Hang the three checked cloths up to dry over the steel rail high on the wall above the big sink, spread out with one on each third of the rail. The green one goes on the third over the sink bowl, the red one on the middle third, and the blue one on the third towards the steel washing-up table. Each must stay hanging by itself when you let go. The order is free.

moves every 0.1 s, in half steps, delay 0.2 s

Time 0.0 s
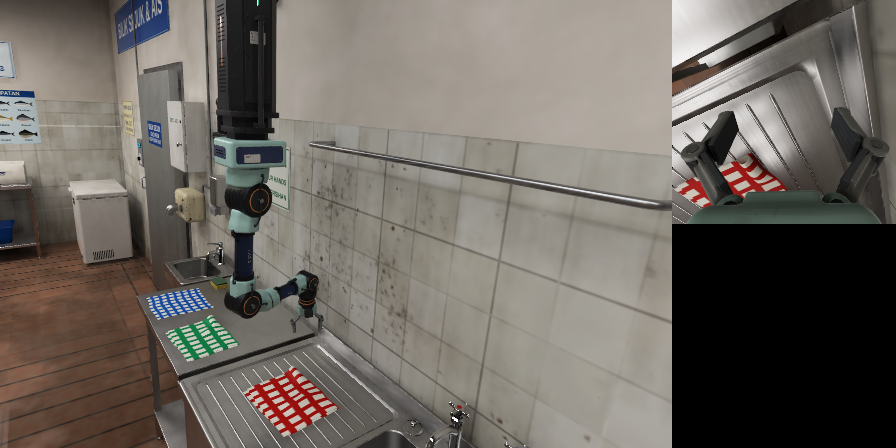C516 R477726636502599512597495525096e427664570

hold
B498501501
B493504503
B486508506
B478513509
B471517512
B465521515
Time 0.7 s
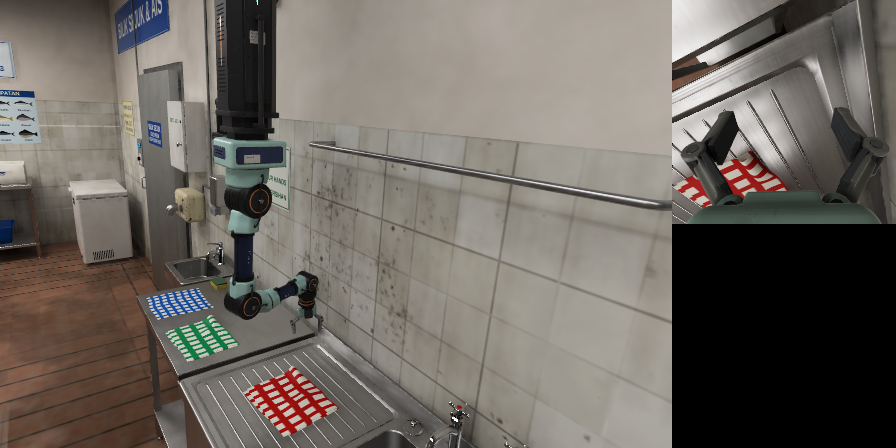C516 R477726632502599512597495526096e427664564

B459524518
B453527521
B447529523
B444531524
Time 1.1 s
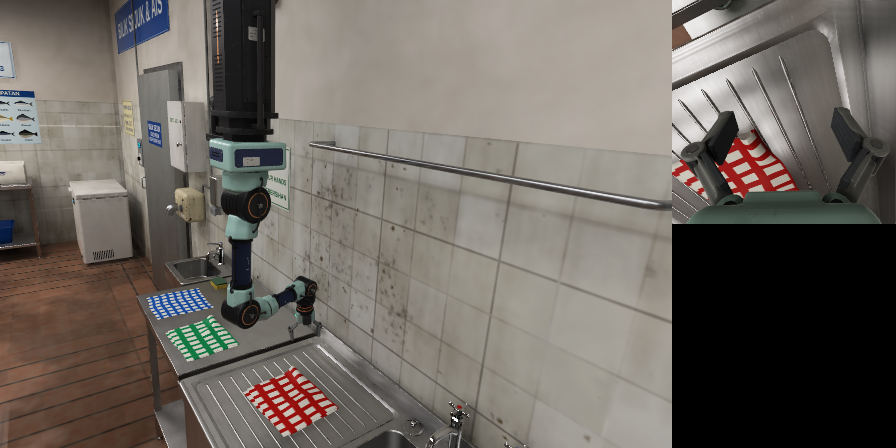C516 R476726616501599512595495530096e430664545

B441533525
B439535527
B436536528
B436536528
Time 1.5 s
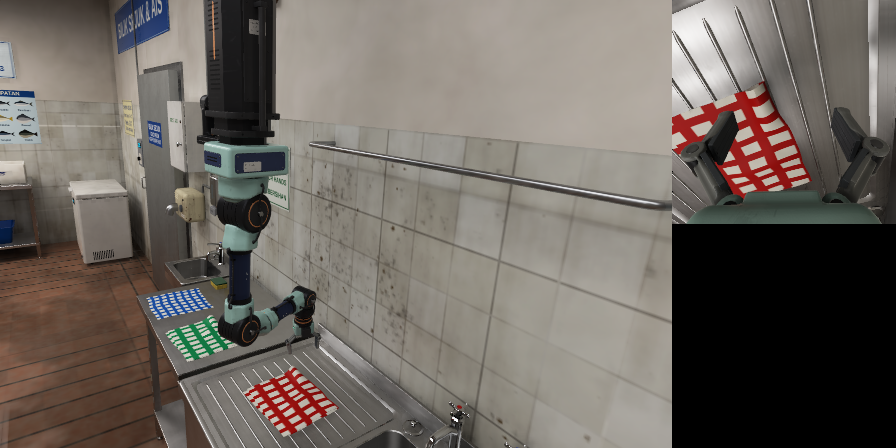C516 R476726592501599512593495537096e436664517

B435536528
B435537528
B437535527
B441533525
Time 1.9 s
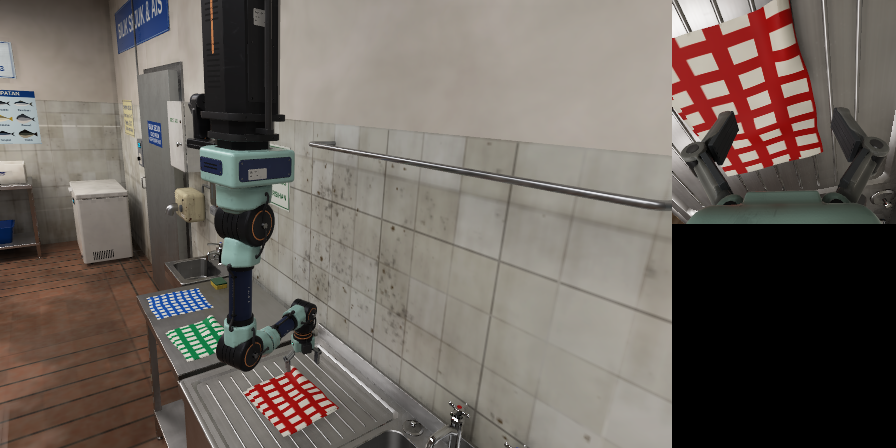C516 R479726565500599512589495544096e445664487

B445531524
B450529522
B454526520
B458524518
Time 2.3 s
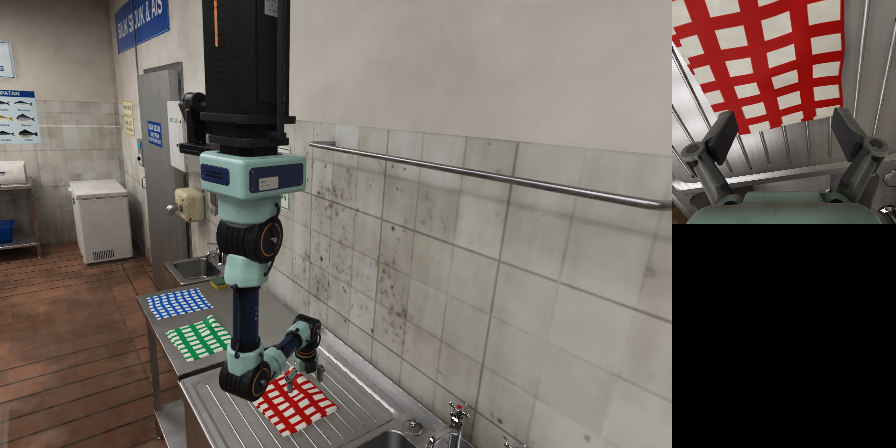C516 R483726541499599512586495551096e454664461

B466520515
B473516512
B479512509
B486508506
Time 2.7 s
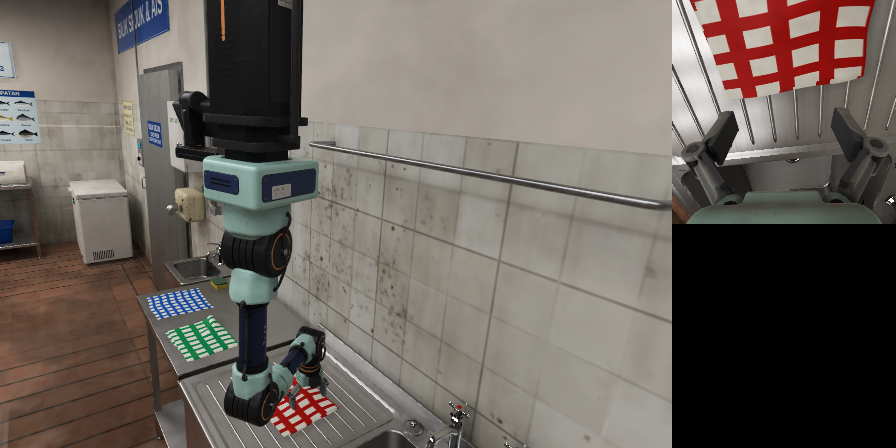C516 R487726525498599512583495555096e461664445

B493504503
hold
hold
hold
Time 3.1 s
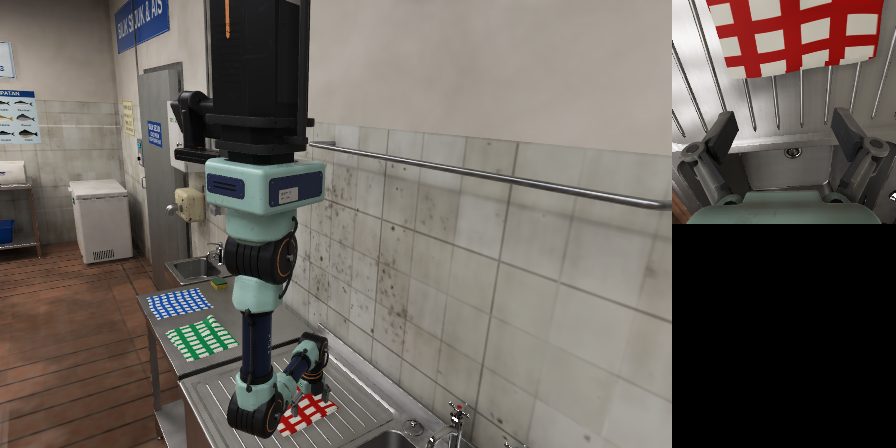C516 R488726520498599512583495556096e463664441

hold
R495498515504498504488
R489496532510496510500
R485492553515496516500
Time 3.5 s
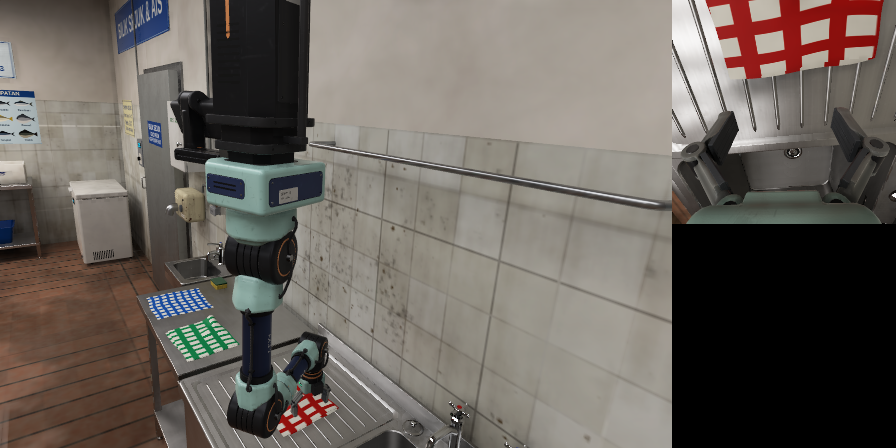C516 R488726520498599512582495556096e463664442

R484488565519494520500
R484482570521494522500
R486478572522494520500
R487474570522496520500
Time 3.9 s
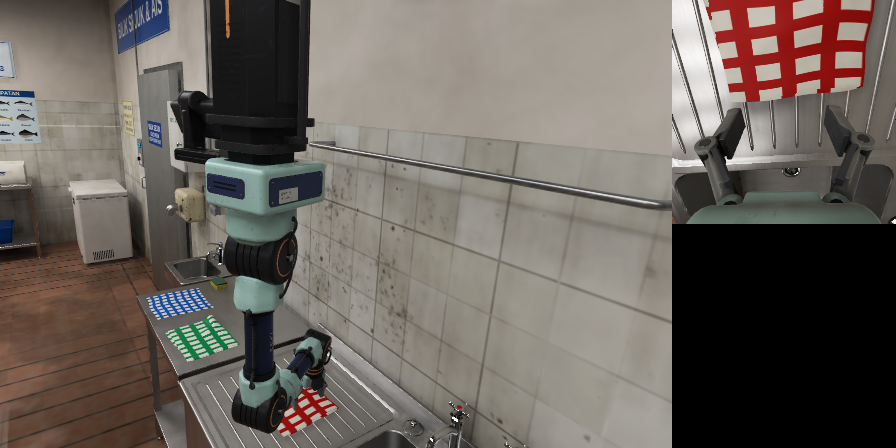C516 R485724532485596523581498559084e466664448

R490470570524496522500
R493466571525496520500
R494464566524498519500
R499466557521498516500
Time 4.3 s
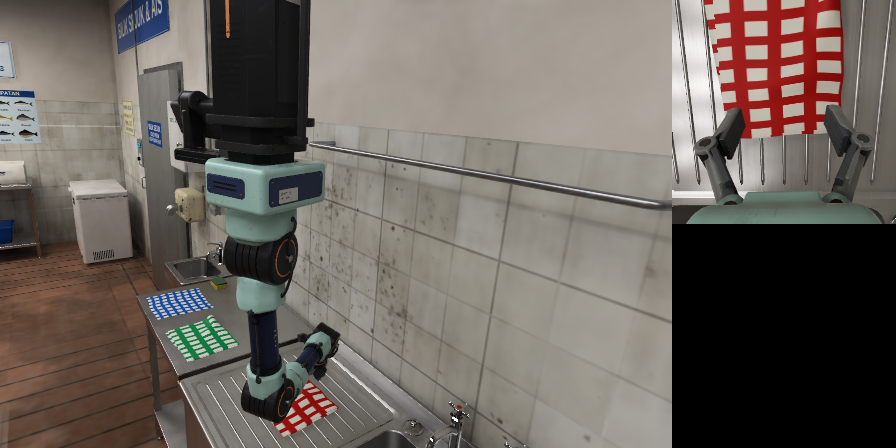C516 R482719546471588537579501562084e469664456

R500472544517498512500
R499484523
R498494507504500502500
hold
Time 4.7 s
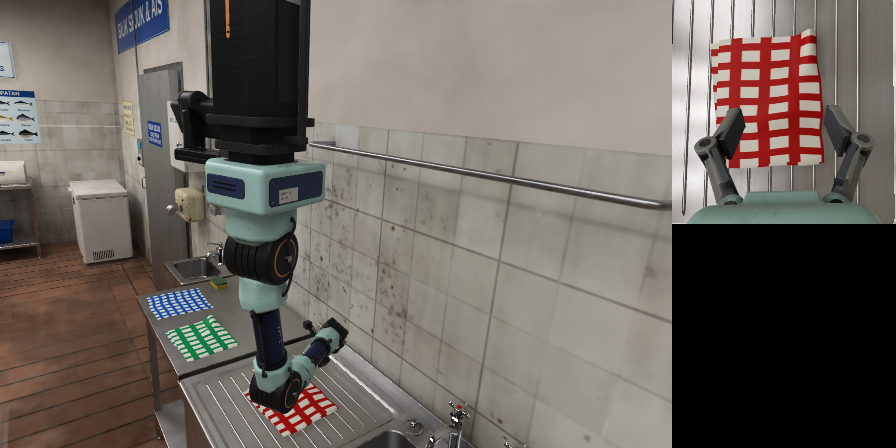C516 R482712557462579547578500563084e472663461

hold
R497524506
R493550513
R490574518
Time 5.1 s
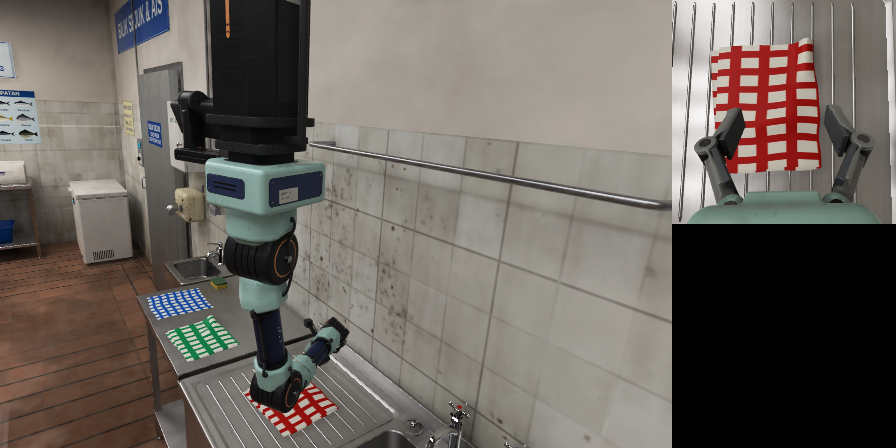C516 R482712557462579548578499563084e472663461

R487590521500500500500
R487596521
R487592518
R493578513
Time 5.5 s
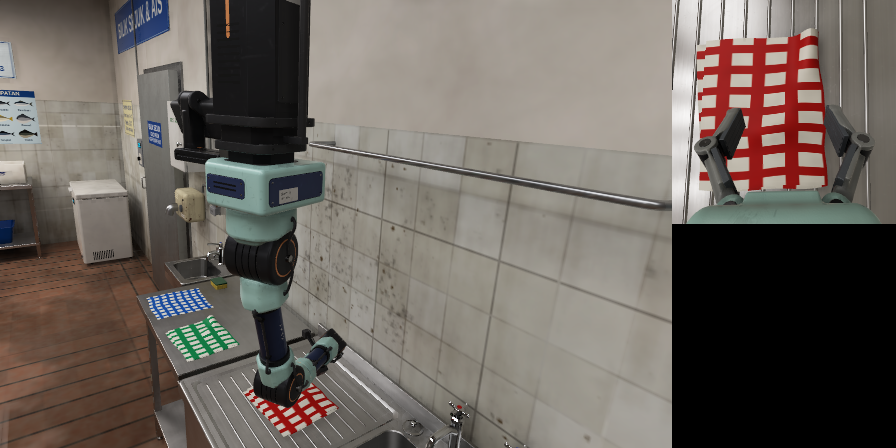C516 R479729562461579548577500563084e474662467

R497562506
R499546501
R500530500
R501514499
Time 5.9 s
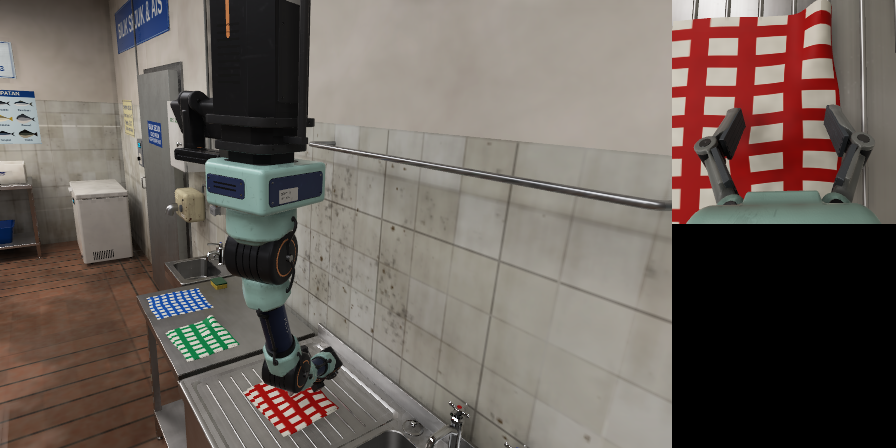C516 R478744564461579548578500563084e477659475

R501506499
hold
hold
R500500497500500500490
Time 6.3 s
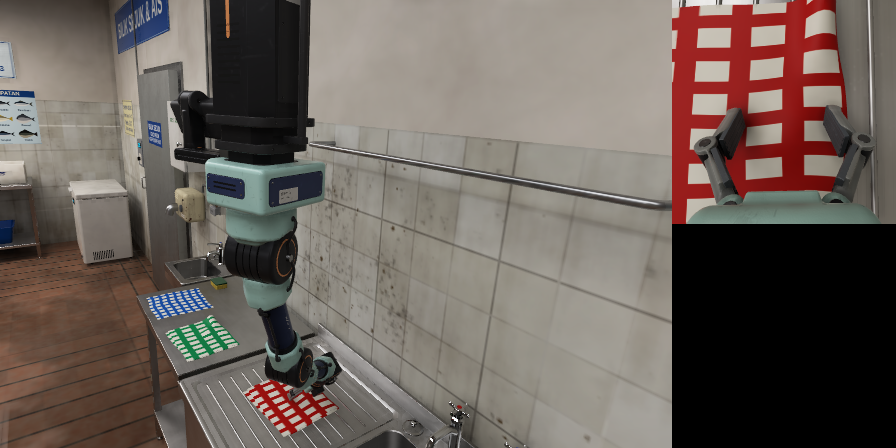C516 R478746564461579548578500563084e477659477

R500494497500500500490
R500494497499500499490
R499496499499500499490
R499500501500500500490
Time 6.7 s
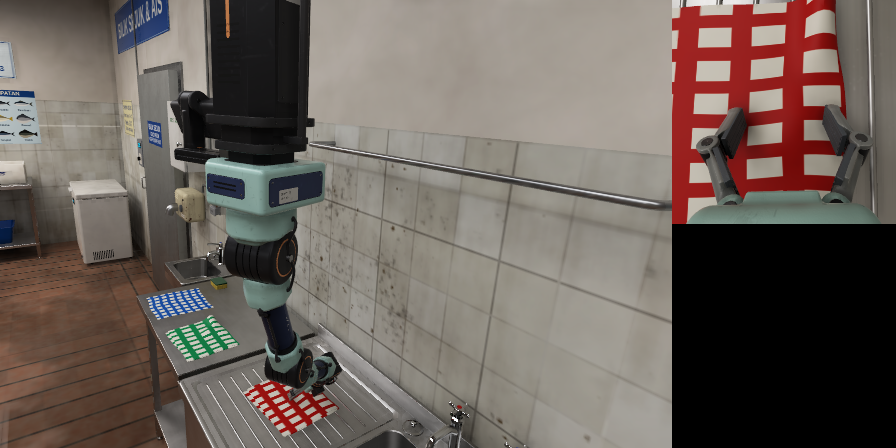C516 R478745564461579548578500563074e477659475

R500500500500500500490
hold
R499504499499500501497
R499504499
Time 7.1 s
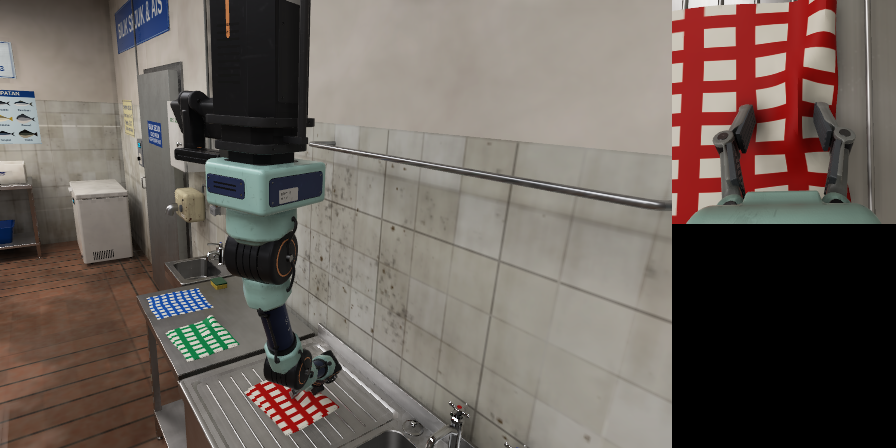C516 R478745564462579548578499563060e476659475

hold
hold
hold
R497502497500500500490
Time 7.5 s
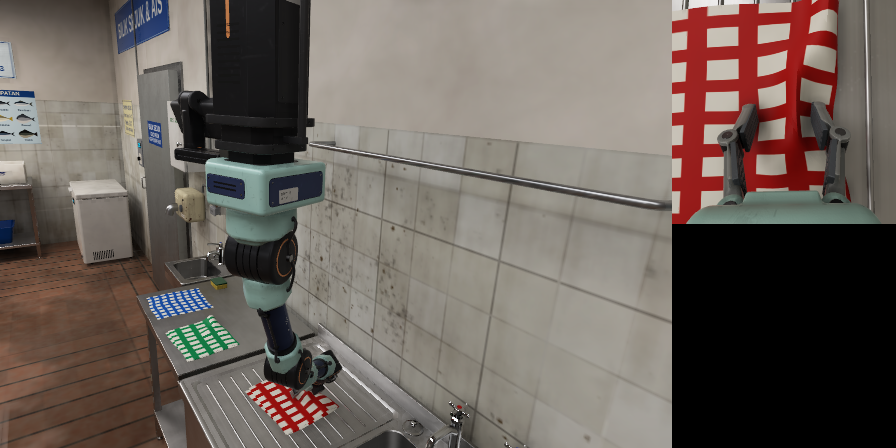C516 R478745564462579548578500563058e477659475

R499500499500500500490
R499500499499498501490
R499502499499498501490
R499502499500500500490
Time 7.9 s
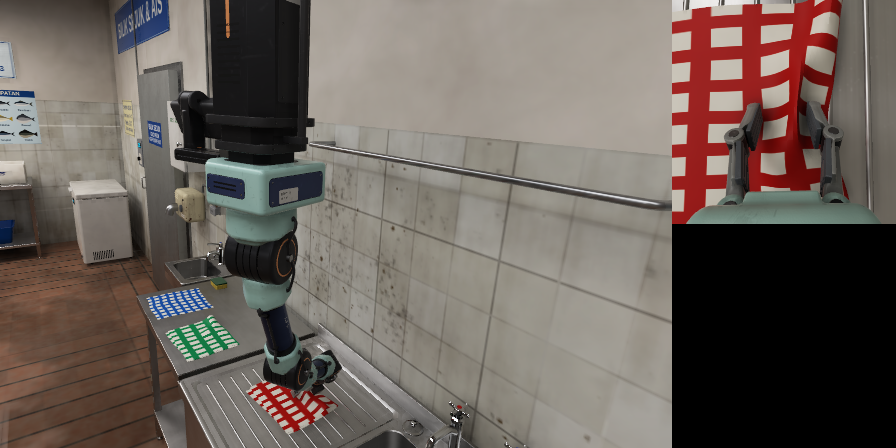C516 R478744564462579548578499563048e476659475

R497504497500500500490
R499504499499500501490
hold
hold
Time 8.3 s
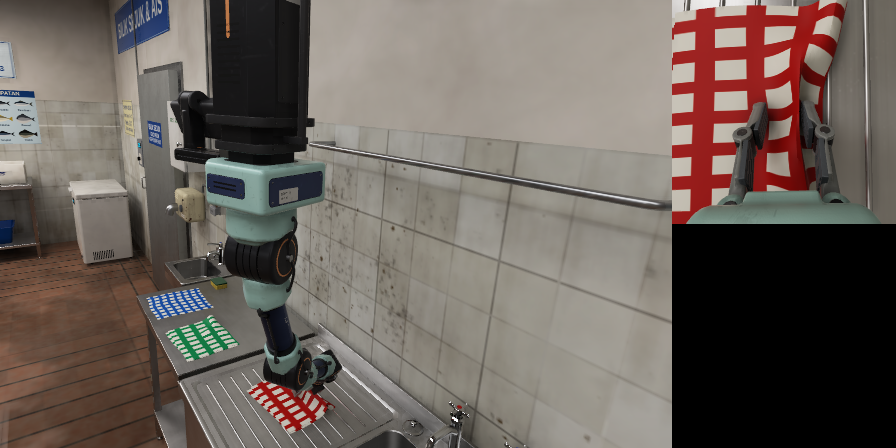C516 R478744564461579548577499563029e476659475

hold
hold
R500504497499500499490
R500504497499500499490
R497504497499500501490
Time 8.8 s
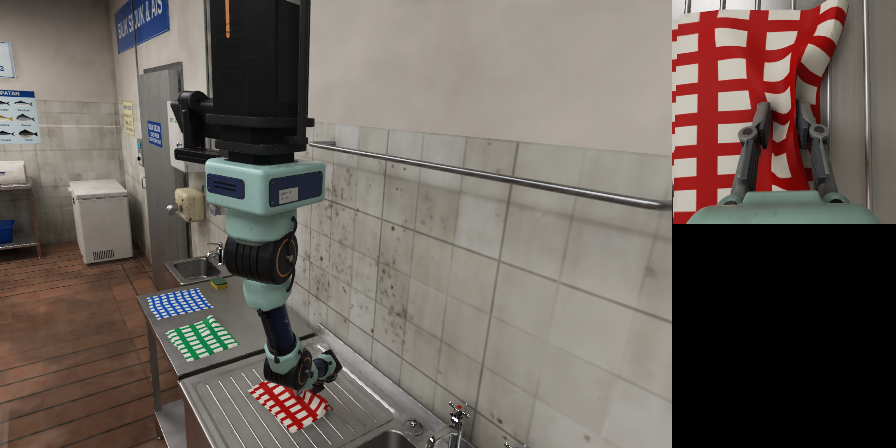C516 R478744564461579548578500563027e477659475

R497504497499500501491
R497504497499500501491
R497504497500500500495
hold
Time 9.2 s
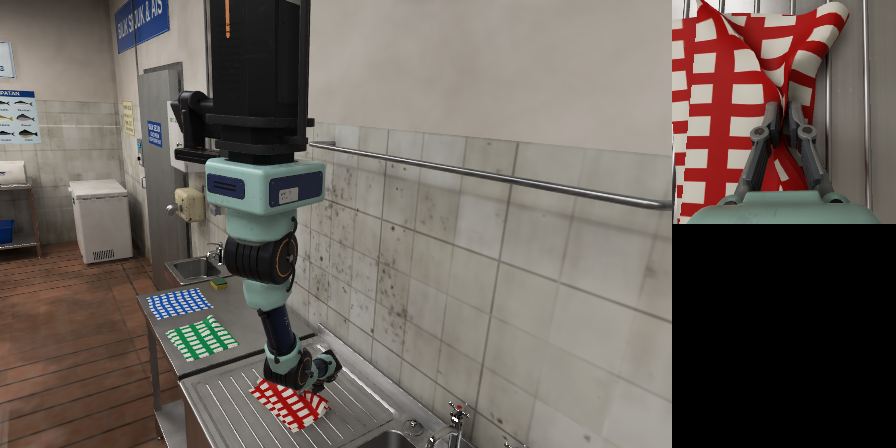C516 R478744564461579548578500563007e476659475

hold
hold
R499504499497500500490
hold
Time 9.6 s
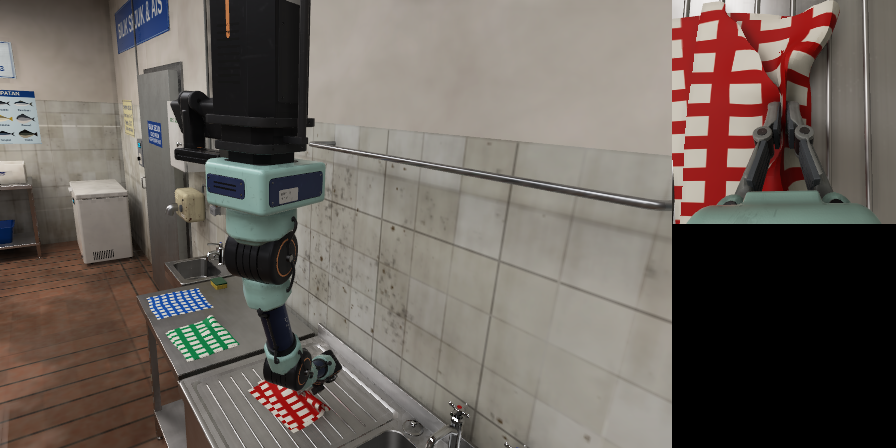C516 R478744564461579548578499563006e476659475

hold
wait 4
R497494497
R497476497
R500454500
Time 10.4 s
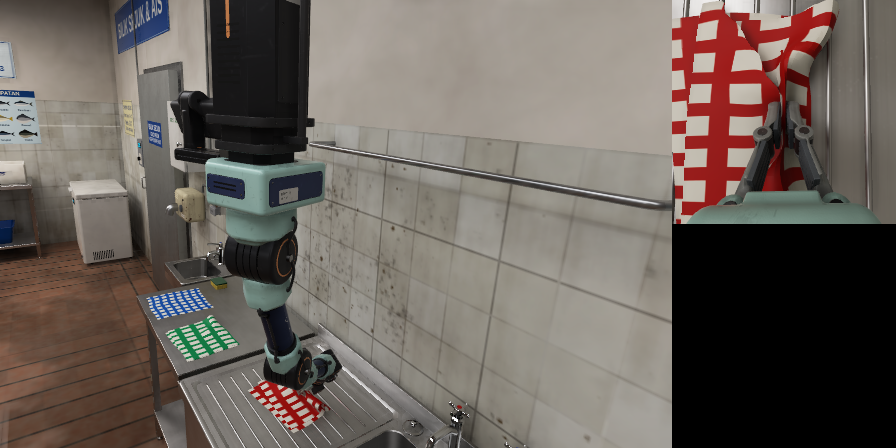C516 R478744564462579548578500563006e476659475

R501434501
R501418501503500500500
R501412501506500497500
R503406503507500493500
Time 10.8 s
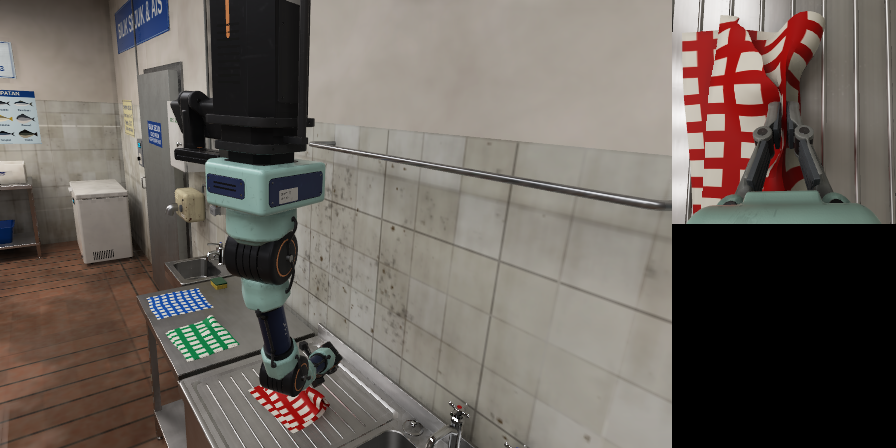C516 R478733564462579548578500563006e474662468

R506400506509500489500
R507396507510502488500
R507394507512502486500
R507392507513502485500
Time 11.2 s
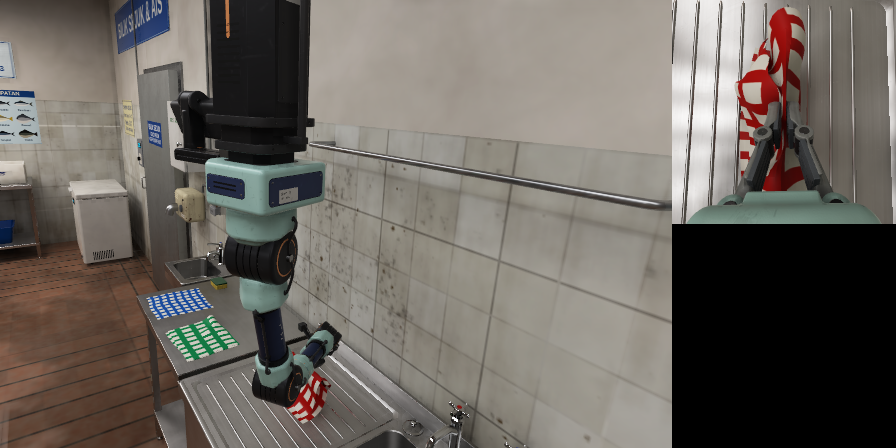C516 R479713564467579552578491562005e471663462

R507394507515502483500
R507394507515502483500
R508390509515502483500
R508392509513502482500
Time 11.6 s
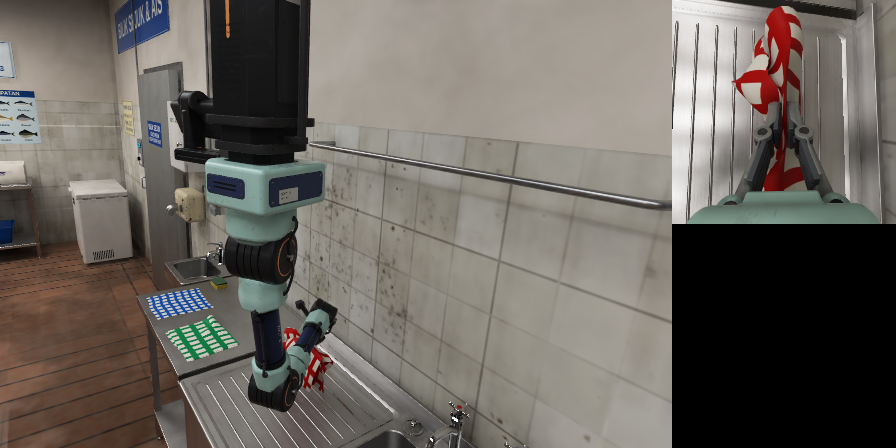C516 R480691565477577559577477560005e470663460

R508392509513502482500
R510390507515502483500
R510390507515502483500
R507392507513500482500
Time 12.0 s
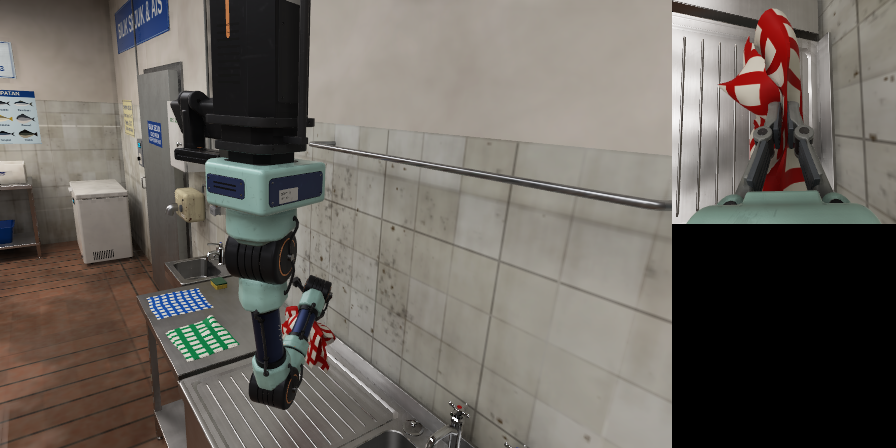C516 R482672566486574566574464556005e470663463

R507392507513500482500
R508400506513502485500
R507418507510502488500
R504446504507502490500
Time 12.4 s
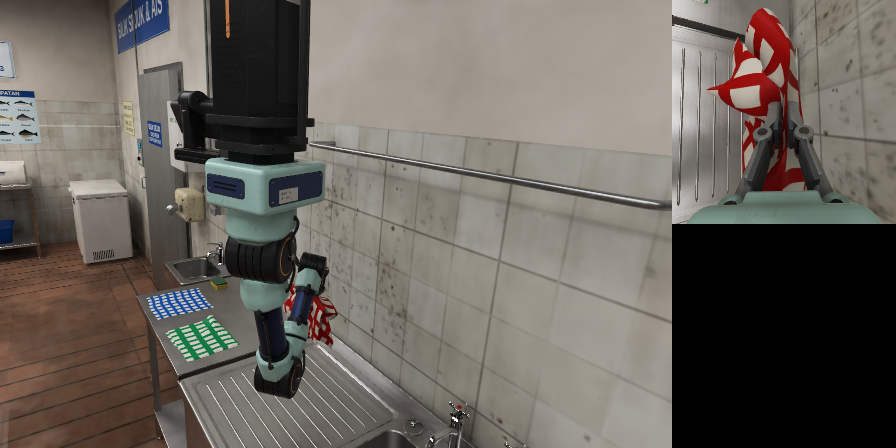C516 R484647567496568574569448551005e472660473

R503476503
hold
hold
hold
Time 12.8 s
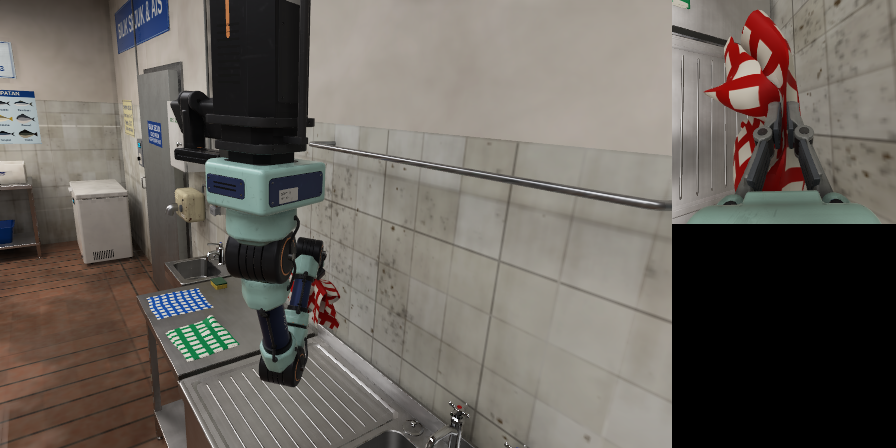C516 R485637568501565576567443548005e473659477

hold
hold
hold
hold
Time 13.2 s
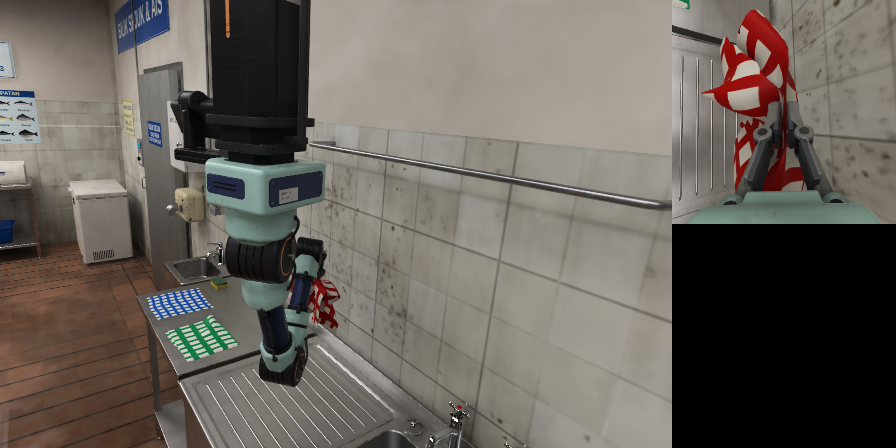C516 R485637568501565576567443548005e473659477

hold
hold
hold
hold
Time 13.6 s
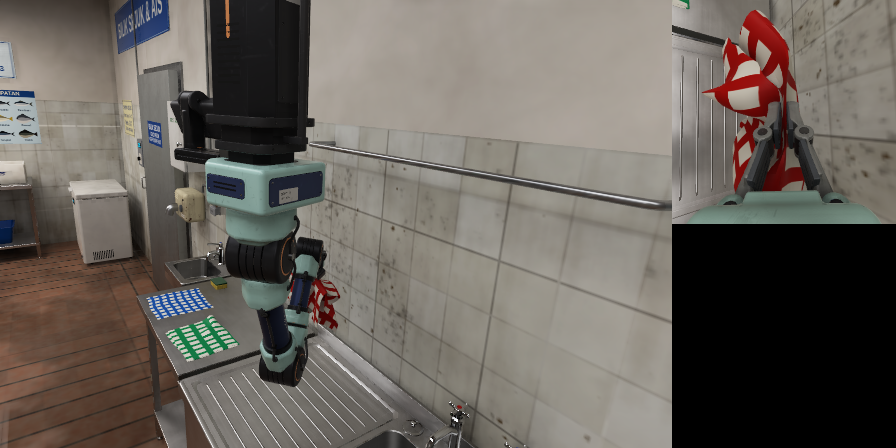C516 R485637568501565576567443548005e473659477

hold
hold
hold
hold
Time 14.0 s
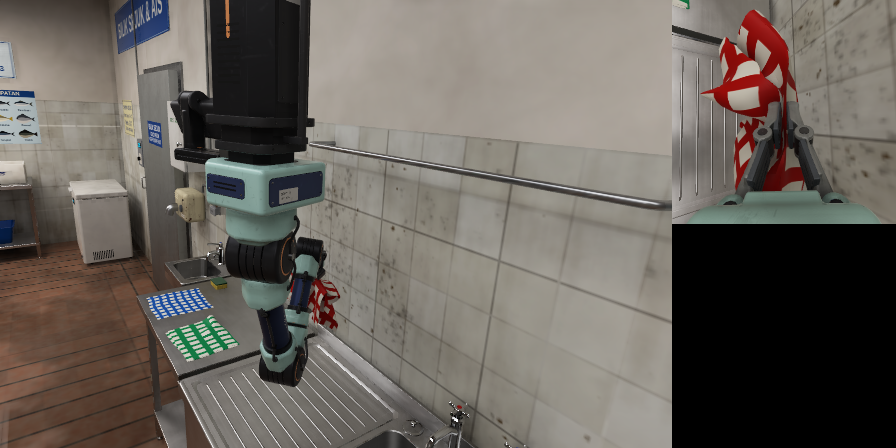C516 R485637568501565576567443548005e473659477

hold
hold
hold
hold
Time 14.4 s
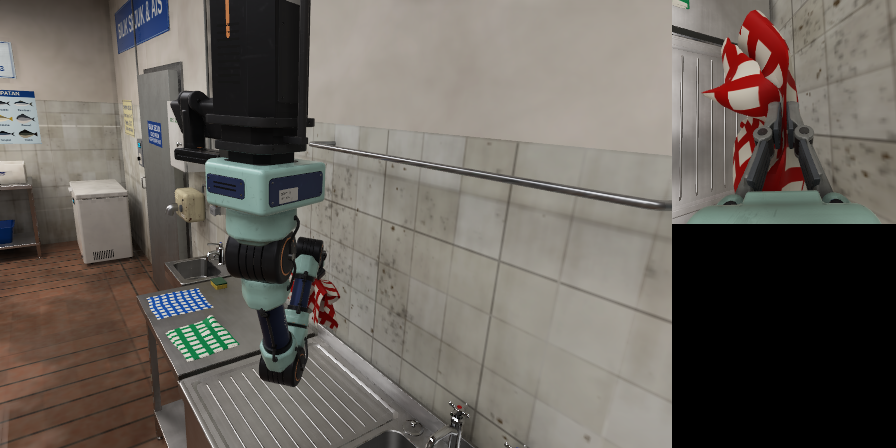C516 R485637568501565576567443548005e473659477

R485516490497498503500
R469536477496498507500
R450556462491498511500
R440566455490498515500
